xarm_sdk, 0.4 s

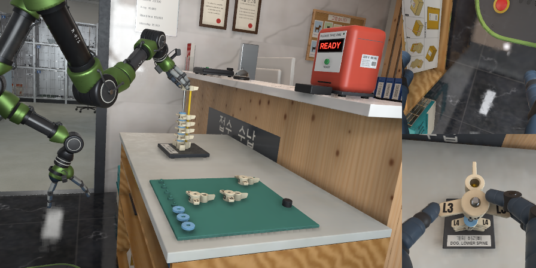R 604 214 1035, 72 1 -69, 10 -99 9, 64, tips 0 -42 145, 12 27 145, -12 53 146. L 165 227 548, 24 2 -97, -97 -7 -24, 126, tips 0 75 145, 12 -74 147, -12 -74 147. Base. Camera 172 -1076 1118, 38 90 -21, 93 -36 9
right.set_servo_cartesian([604.1, 213.6, 1034.8, 172.7, -45.6, 10.8])
right.set_gripper_position(434)
right.move_thumb(0.0, -41.6, 144.7)
right.move_index(11.5, 26.8, 145.1)
right.move_middle(-11.5, 53.0, 146.3)
left.set_servo_cartesian([165.3, 227.0, 547.8, -165.9, -0.1, -85.7])
left.set_gripper_position(850)
left.move_thumb(0.0, 75.2, 145.4)
left.move_index(11.5, -74.1, 146.5)
left.move_middle(-11.5, -74.1, 146.5)
base.move(0.0, 0.0, 0.0)

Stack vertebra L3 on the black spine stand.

right.set_servo_cartesian([603.1, 213.2, 955.3, 172.8, -45.7, 10.8])
right.set_gripper_position(336)
right.move_thumb(0.0, -12.7, 138.7)
right.move_index(11.5, 17.5, 142.9)
right.move_middle(-11.5, 10.3, 139.3)
left.set_servo_cartesian([165.4, 227.1, 547.8, -165.9, 0.0, -85.7])
